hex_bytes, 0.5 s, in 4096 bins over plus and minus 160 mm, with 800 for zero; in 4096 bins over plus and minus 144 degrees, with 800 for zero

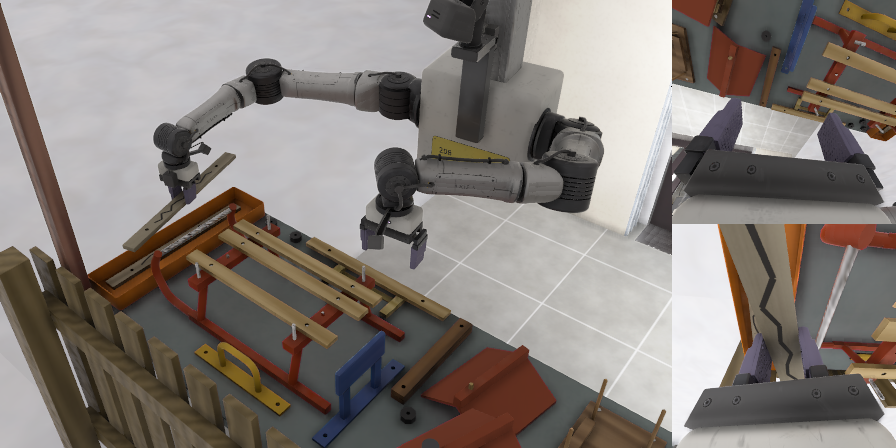R -430 1086 1525, 1 100 0, 90 -1 -43, 35. L 92 862 1022, 0 100 0, -84 0 54, 94. Base. Camera 1298, -1 62 79, 100 2 0

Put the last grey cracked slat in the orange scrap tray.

7FD721CDC8047FF8B7BE6800800800800800800000800800800
